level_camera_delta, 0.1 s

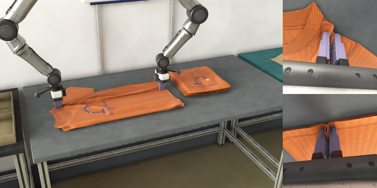R 116 904 1823, 0 100 0, 35 0 -94, 4. L -460 904 1609, 0 100 0, -35 0 94, 7. Base. Camera 1718, 0 46 89, 100 1 0

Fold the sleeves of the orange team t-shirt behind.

R501503497500500500501 L500502497500500500499 B500500500
